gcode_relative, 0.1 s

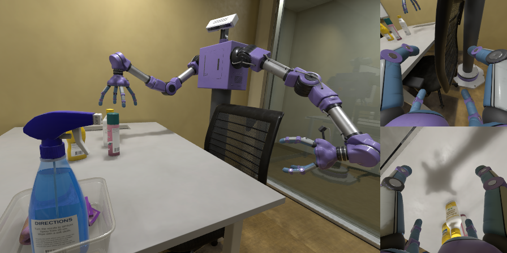R 705 -203 234, 0 0 -100, -3 100 0, 195, tips 0 -110 179, 109 0 179, 0 109 179, -109 0 179. L 122 637 71, 27 -92 -30, -75 -39 54, 159, tips 0 89 179, 90 0 179, 0 -90 179, -89 0 179. Camera 981 1061 353, -55 -81 -20, -84 55 6

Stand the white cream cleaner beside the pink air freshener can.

T2 G91 G1 X1.9 Y-4.2 Z-0.8 A-0.2 B0.0 C0.0 S148.7
